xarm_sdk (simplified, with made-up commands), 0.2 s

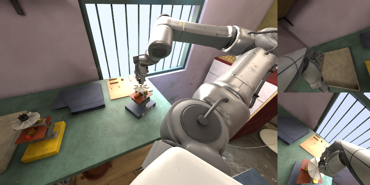R 371 -455 205, 2 -1 -100, 86 -51 2, 16, tips 16 35 134, 25 68 135, 6 68 135, -11 47 60. L 658 189 276, 0 0 -100, -100 0 0, 104, tips 9 10 133, 25 -112 135, 6 -113 135, -11 -113 131. Base. Head -54 38. Camera 105 -71 497, 46 -63 -62, -81 -59 0
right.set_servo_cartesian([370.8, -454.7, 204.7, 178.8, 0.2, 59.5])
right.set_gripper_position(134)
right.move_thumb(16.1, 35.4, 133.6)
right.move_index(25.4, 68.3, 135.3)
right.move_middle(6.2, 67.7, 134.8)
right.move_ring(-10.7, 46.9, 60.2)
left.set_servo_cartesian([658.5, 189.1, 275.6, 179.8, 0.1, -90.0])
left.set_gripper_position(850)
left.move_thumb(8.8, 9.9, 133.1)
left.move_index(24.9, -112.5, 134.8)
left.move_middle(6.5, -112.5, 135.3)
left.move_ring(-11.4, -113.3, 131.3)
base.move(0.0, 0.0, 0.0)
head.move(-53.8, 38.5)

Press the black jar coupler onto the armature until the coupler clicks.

right.set_servo_cartesian([370.9, -454.9, 200.2, 178.9, 0.1, 59.5])
right.set_gripper_position(13)
right.move_thumb(16.1, 55.4, 126.6)
right.move_index(23.5, 56.6, 131.5)
right.move_middle(5.9, 58.2, 130.6)
left.set_servo_cartesian([658.2, 189.1, 275.7, 179.9, 0.1, -90.0])
